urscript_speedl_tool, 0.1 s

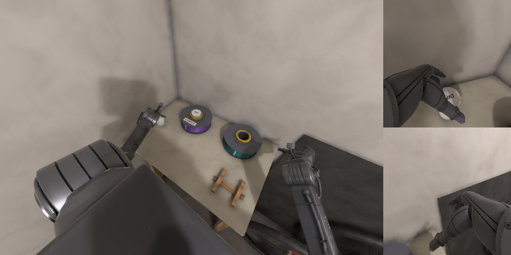R 420 494 304, 5 64 77, 99 -13 5, 61, tips 13 -11 103, 13 89 104, 5 37 63, -8 34 56, -18 33 50. L -202 583 605, 38 74 55, 82 0 -57, 61, tips 13 11 103, 13 -89 103, 5 -37 62, -8 -34 55, -18 -33 50. Base. Camera 669, 0 76 65, 100 0 0

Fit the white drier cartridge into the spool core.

speedl(in_tool([0.000, 0.000, 0.000, 0.00, 0.00, 0.00]), a=5) # right
rq_move(60) # right
set_thumb([0.000, 0.000, 0.000]) # right
set_index([0.000, 0.000, 0.000]) # right
set_middle([0.000, 0.000, 0.000]) # right
set_ring([0.000, 0.000, 0.000]) # right
set_little([0.000, 0.000, 0.000]) # right
speedl(in_tool([-0.039, 0.002, 0.039, 0.00, 0.00, 0.00]), a=5) # left
rq_move(61) # left
set_thumb([0.000, 0.000, 0.000]) # left
set_index([0.000, 0.000, 0.000]) # left
set_middle([0.000, 0.000, 0.000]) # left
set_ring([0.000, 0.000, 0.000]) # left
set_little([0.000, 0.000, 0.000]) # left
set_base([0.000, 0.000, 0.00])
